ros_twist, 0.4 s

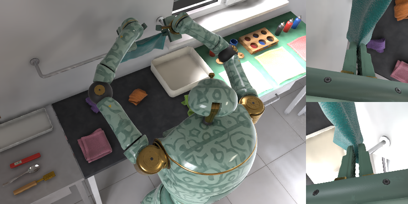R 609 -148 437, 62 0 -78, 78 -2 62, 7. L 613 79 441, 47 0 -89, -89 2 -47, 5. Base. Camera -288 493 1451, 46 -32 -83, -49 -87 6

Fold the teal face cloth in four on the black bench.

right_twist: {linear: {x: -0.103, y: 0.012, z: 0.057}, angular: {x: 0.00, y: 0.00, z: 0.00}}
right_gripper: {position: 0.005}
left_twist: {linear: {x: -0.104, y: 0.013, z: 0.054}, angular: {x: -0.01, y: -0.11, z: 0.00}}
left_gripper: {position: 0.000}
cmd_vel: {linear: {x: 0.000, y: 0.000}, angular: {z: 0.000}}
